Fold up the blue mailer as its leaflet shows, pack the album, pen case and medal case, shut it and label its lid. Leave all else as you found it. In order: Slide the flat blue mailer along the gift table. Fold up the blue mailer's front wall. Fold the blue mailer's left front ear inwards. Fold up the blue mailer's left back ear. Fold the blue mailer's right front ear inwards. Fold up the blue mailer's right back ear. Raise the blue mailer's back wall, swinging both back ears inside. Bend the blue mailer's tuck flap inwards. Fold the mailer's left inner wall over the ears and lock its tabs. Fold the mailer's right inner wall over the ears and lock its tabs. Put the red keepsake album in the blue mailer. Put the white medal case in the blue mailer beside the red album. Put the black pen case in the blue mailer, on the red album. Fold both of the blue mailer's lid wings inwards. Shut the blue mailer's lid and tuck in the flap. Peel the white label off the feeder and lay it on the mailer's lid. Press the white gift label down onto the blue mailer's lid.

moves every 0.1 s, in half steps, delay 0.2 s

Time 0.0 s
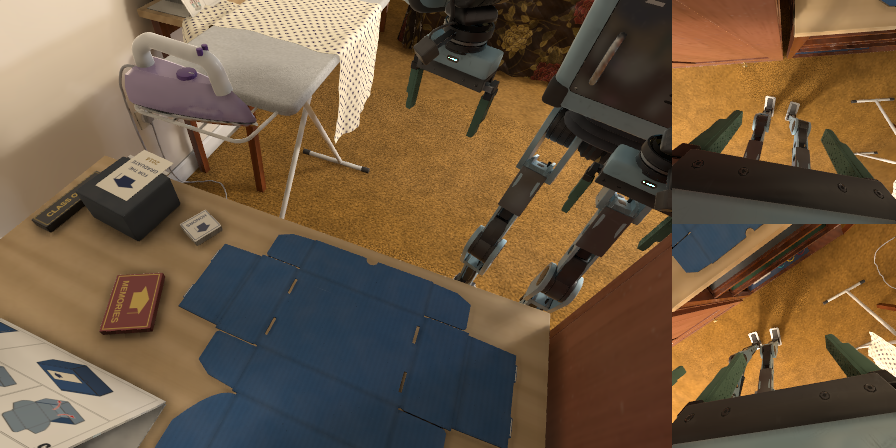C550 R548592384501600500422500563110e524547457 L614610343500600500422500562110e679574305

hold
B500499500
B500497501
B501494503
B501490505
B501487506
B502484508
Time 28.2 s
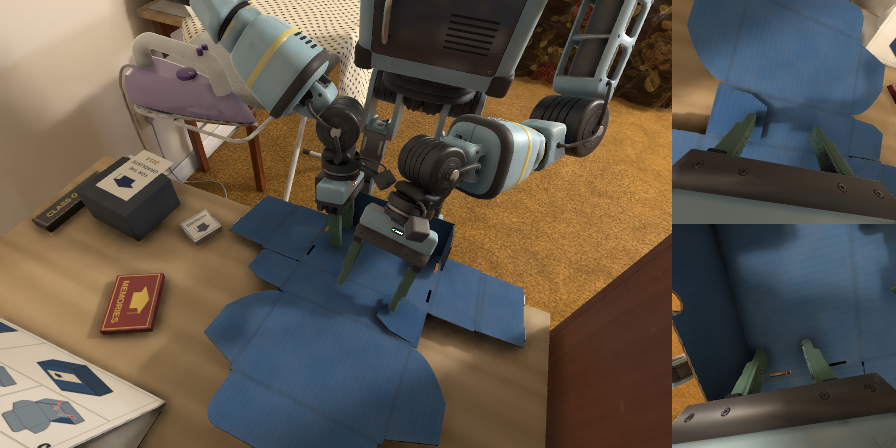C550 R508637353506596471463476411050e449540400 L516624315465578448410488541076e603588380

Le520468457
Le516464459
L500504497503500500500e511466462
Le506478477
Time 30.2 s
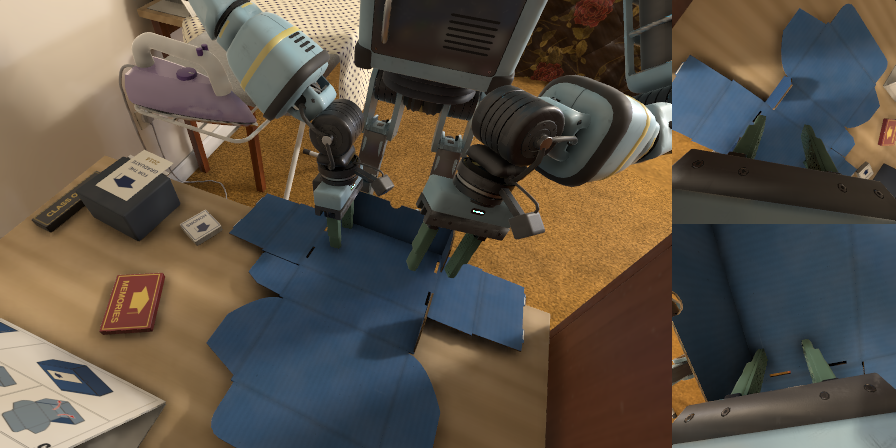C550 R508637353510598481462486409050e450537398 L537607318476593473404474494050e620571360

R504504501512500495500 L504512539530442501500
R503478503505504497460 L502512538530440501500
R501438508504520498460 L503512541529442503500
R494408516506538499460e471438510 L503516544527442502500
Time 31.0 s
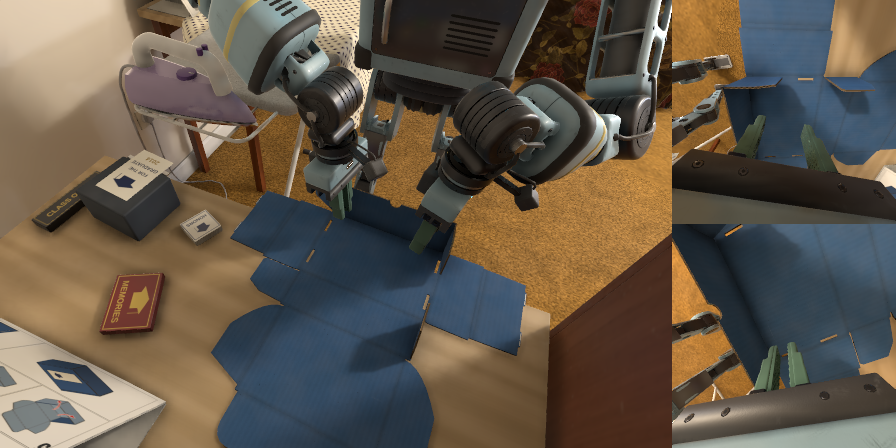C550 R507620356513599493440503420006e446527400 L539613335486599501447493415050e611582370

R501498565501566506500 L502576504e506514518
R501502565498566506500 L502546501
R502506567496568505500 L501528498
R500512562497568503500 L500524500500500500500
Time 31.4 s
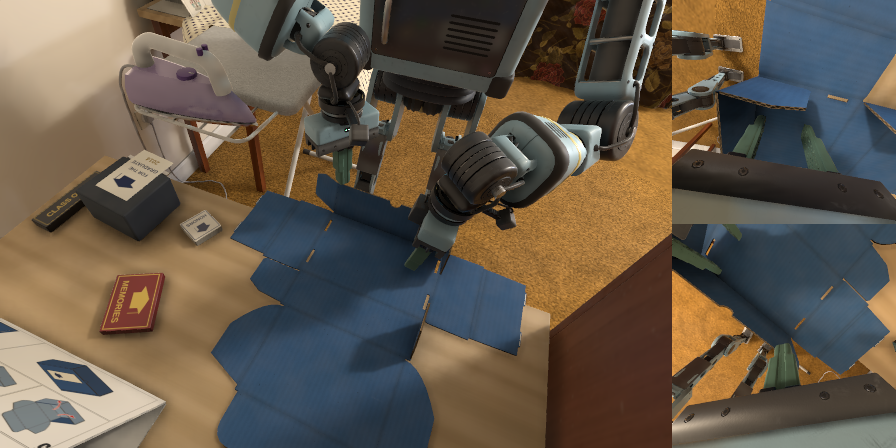C550 R507614368506599490410501456000e441522403 L539630339485599507461500408050e612587377

R498528556497566503500 L499520502
R496548543496564502500e505554507 L500520500
R494578526494558498500e508568509 L500520500
R491594511493550496500e507574516 L500522500
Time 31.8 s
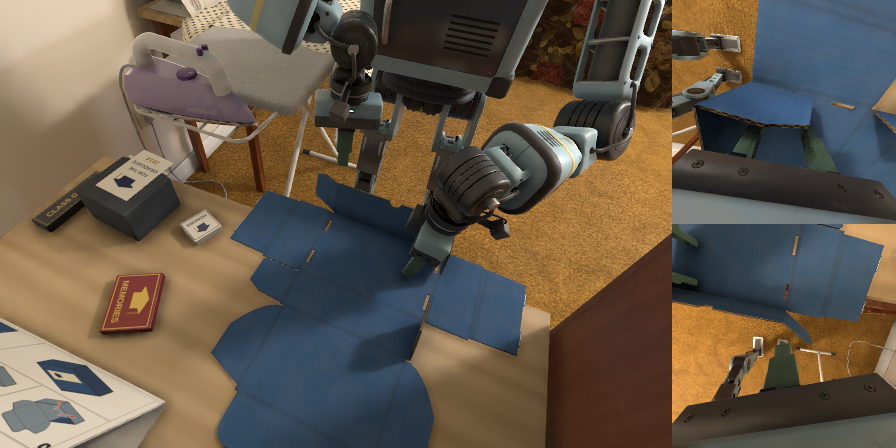C550 R507616382497599487400498504000e440529405 L539635339484599507461500408050e612588378

R492566501497530497500e504552511 L502524501
R497522495498510499500
L502524501
hold
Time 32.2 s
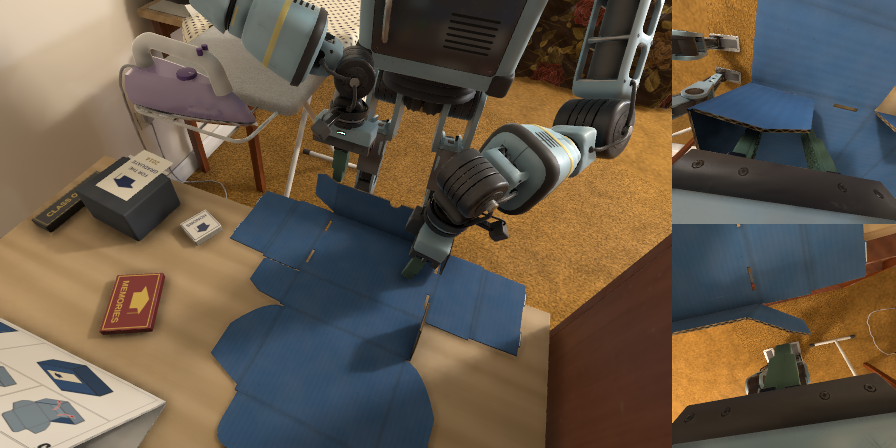C550 R506632386493599485408500538000e441542407 L539636339484599506461500408050e612588378

R498498499
hold
R486504489
R466514472500504500500
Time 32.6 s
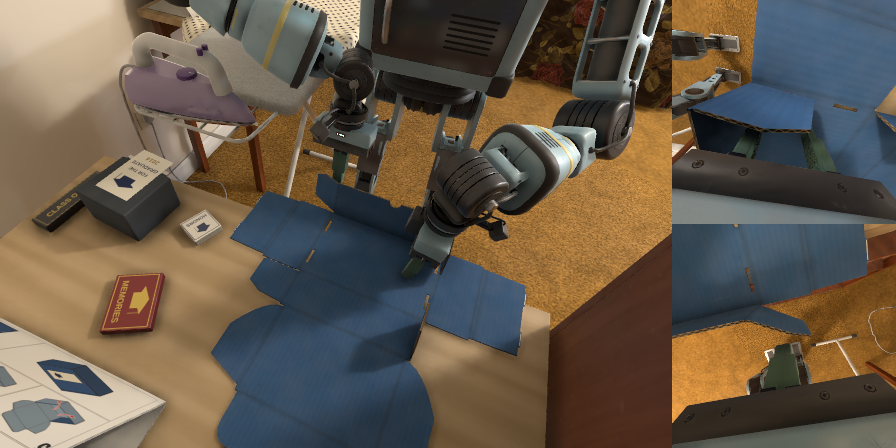C550 R506632386493599484408500539000e441543407 L539636339484599506461500408050e612588378

R449516461497504500500
R445510460494502501500
R448502457492500494500e470480524
R460500448492500481500e465478533
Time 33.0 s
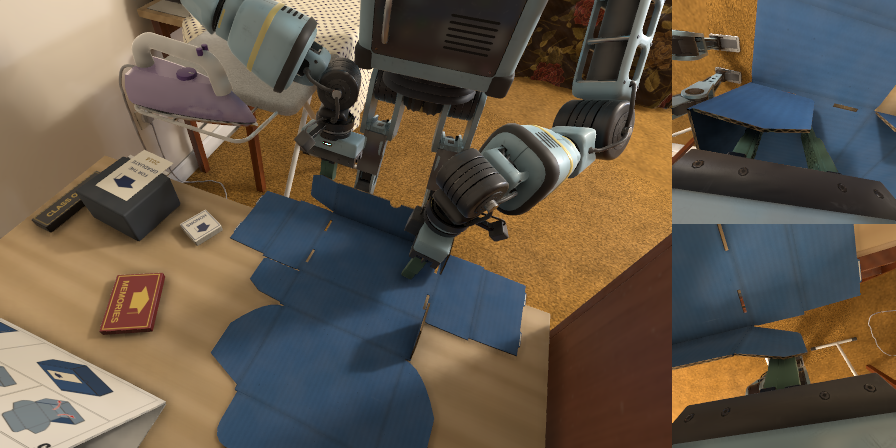C550 R498635380493598483408500540000e439542410 L539636339484599506461500408050e612588378

R476500441494498469500e470484530
R491500438501498464500
R508500437508496465500
R525498435513494469500
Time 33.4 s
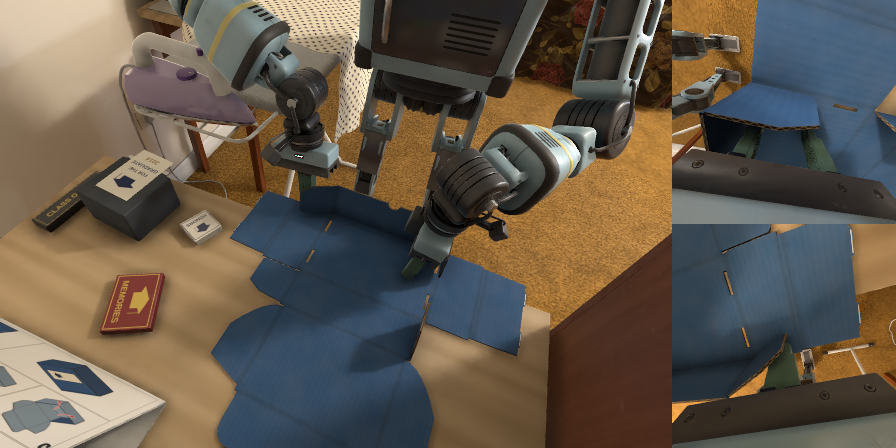C550 R491635370508597479409516539000e432538416 L539636339484599506461500408050e612588378

R542500446519492480500
R556500461526492488500
R565498478528492494500
R565498497524494499500e557508453
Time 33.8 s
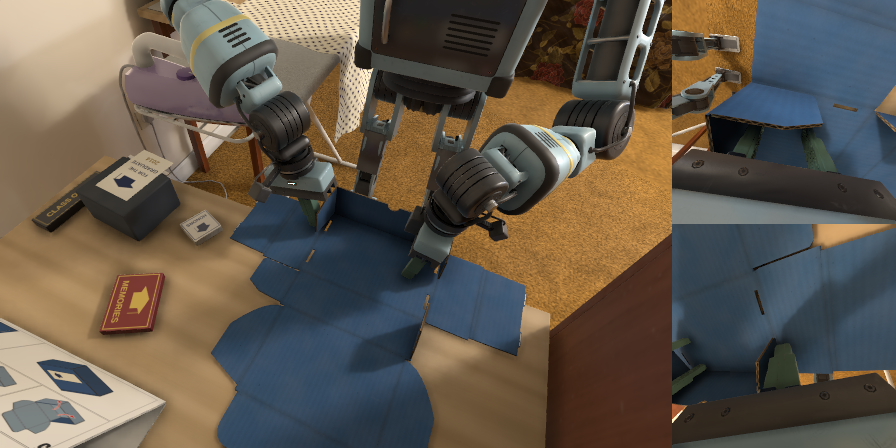C550 R497635358527596491412529538000e436539411 L539636339484599506461500408050e612588378

R558500509520496501500e546504466
R544502516513498503500e532502477
R529502516509498502500
R512502507
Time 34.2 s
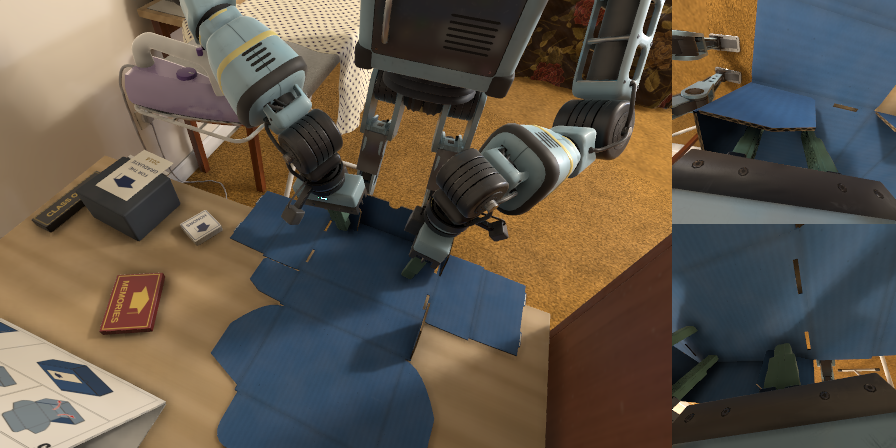C550 R510634357528596508411523539000e448541401 L539636339484599506461500408050e612588378

hold
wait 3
R498502496
hold
hold
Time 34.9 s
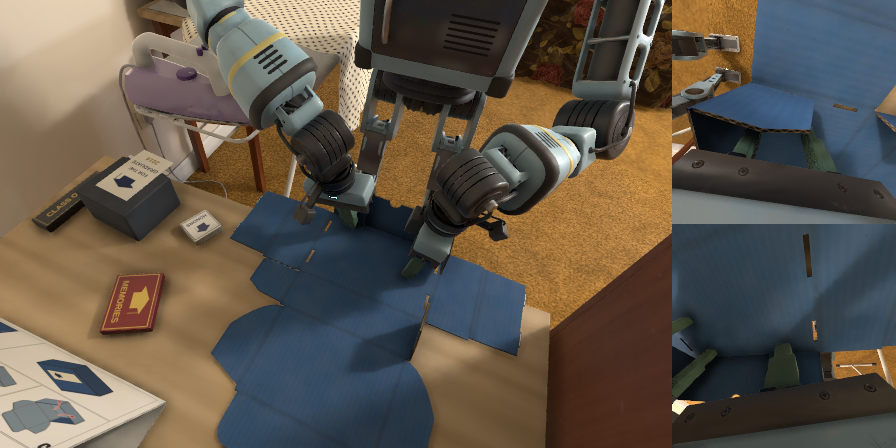C550 R513634359528596511411521539000e450541400 L539636339484599506461500408050e612588378

hold
R467502486491502498500
R435502475481504498500
R416502485473508498500
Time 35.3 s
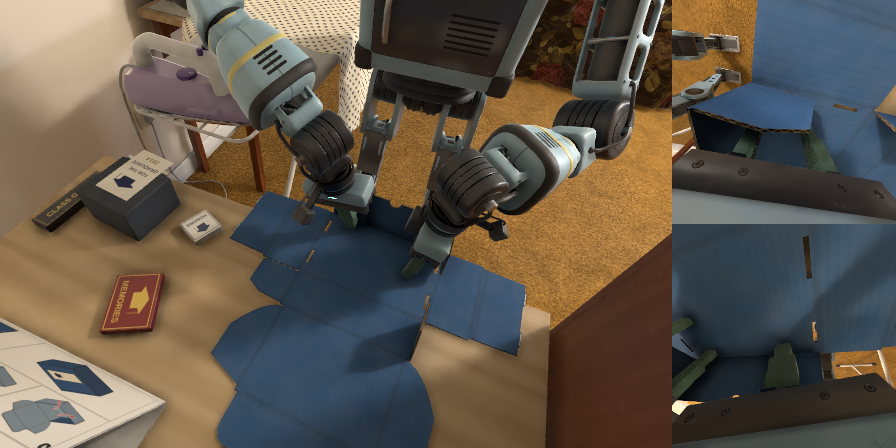C550 R512634359528596510411522539000e450541400 L539636339484599506461500408050e612588378

R421496505469508500500e431474555
R425472506472508508500e439458548
R431448492476508514540e453452539 L502524501500500500500
R441448474477508512540 L502524501492500504500
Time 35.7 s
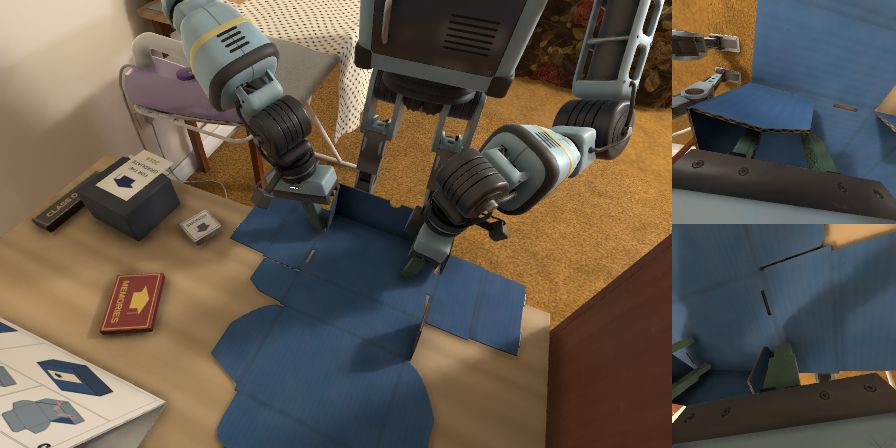C550 R495633358527596489413530538000e438538409 L539636339484599506461500408050e612588378

R449456461478508508540 L500522500485502506500
R455460450476508507540 L500522500481502508500
R456462446473508504540 L500522500480502509500
R459468443473506501531 L500522500480504509500
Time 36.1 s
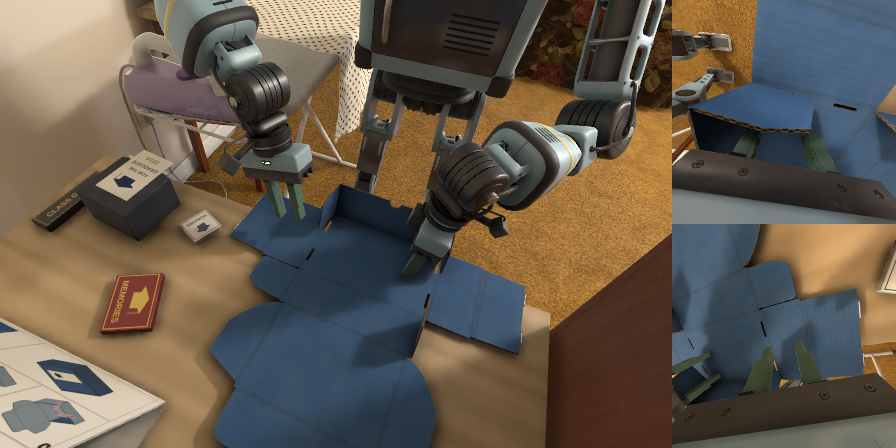C550 R483622352519594471413529539038e430530416 L539636339482598499461492408050e614589379

R463478441474504500500e492498509 L498520499484504507500
R477506440478496498500 L500520497491504505500
R491536441484488497500
R498556455490490497500 L500520497
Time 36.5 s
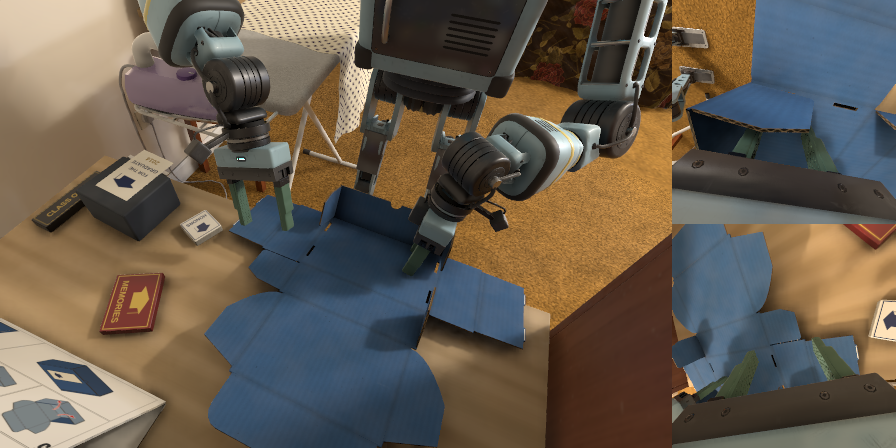C550 R475616340516587453413536535076e427529420 L539636339476596485461476411050e619591384

R501560470
R512550479
R524530481
R520502491
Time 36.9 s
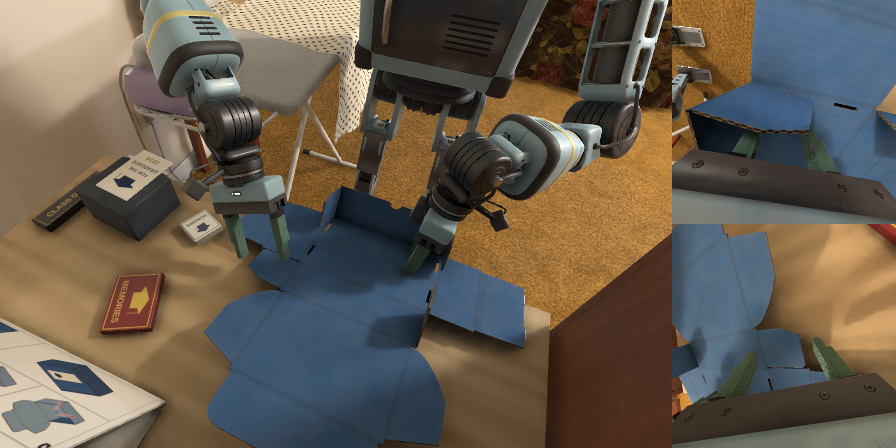C550 R475627332521583449412539528076e431536416 L539636339475596485461476411050e620592384

R513476500e498484499
R510462503e490474502
R516458503e490476502
R524462502e496482499
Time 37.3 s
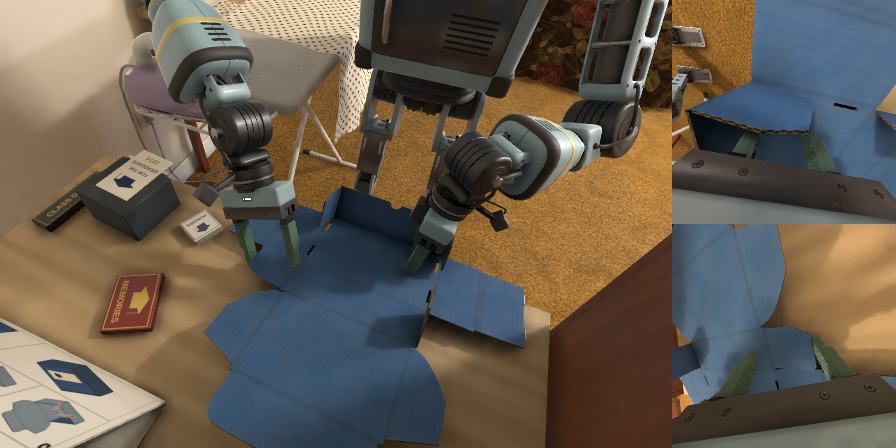C550 R479625331520583448412539528076e434538413 L539636339475596485461476411050e620592384

R532462495
R545470490500500500500
R557478485502500501500
R559488479505502507500
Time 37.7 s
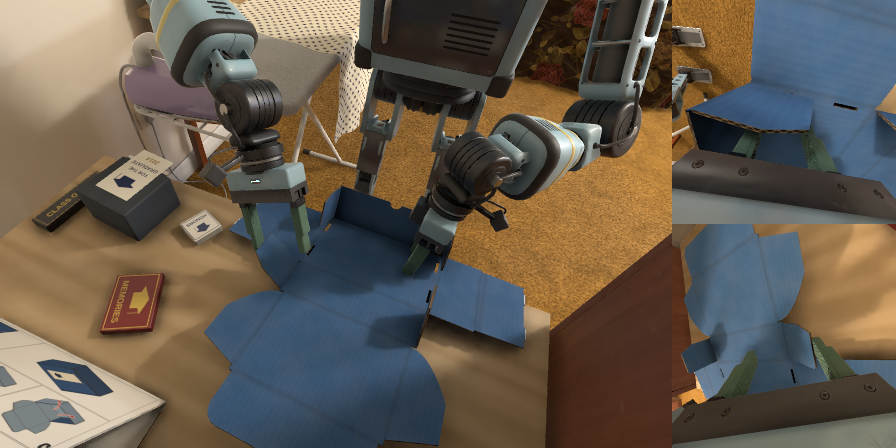C550 R484617331520583448412539529076e433533413 L539636339475596485461476411050e620592384

R557494475505502512500
R554508472507504516500e563498443
R551522470509506520500
R543534470509506520500
